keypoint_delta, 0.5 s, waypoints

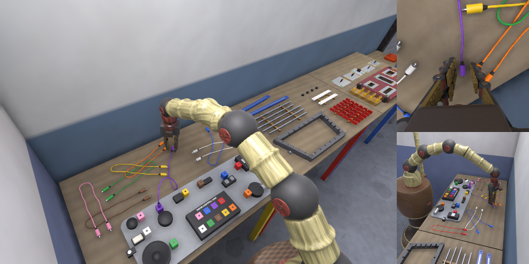R -87 888 790, 0 100 7, -100 0 5, 28. Base. Camera 1755, 4 70 71, 100 -6 0

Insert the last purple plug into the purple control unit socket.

R501526507499500502499499501 B500500500
